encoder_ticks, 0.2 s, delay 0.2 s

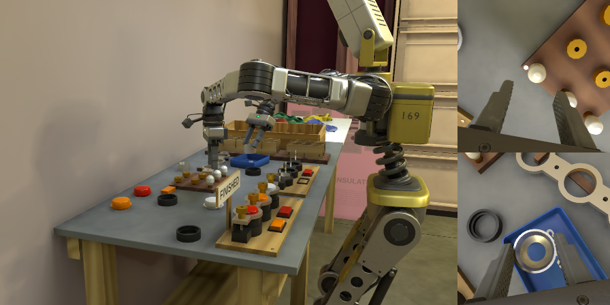R joints 95 63 -105 111 -85 47 -14, 469 -191 93, 29 45 -84, 84 -54 1, 46. L joints 102 30 -111 86 -78 77 82, 500 148 94, 0 0 -100, 50 -87 0, 47. Torso joints 411. Base. Camera 65 1339 417, 30 -93 -22, -95 -31 0
3127,2768,856,3308,1085,2587,1894,46,3212,2393,789,3023,1157,2924,2982,47,411,0,0,2048

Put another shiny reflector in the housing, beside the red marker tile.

3167,2849,836,3483,1129,2652,1769,44,3205,2390,793,2995,1161,2926,2948,47,410,0,0,2048
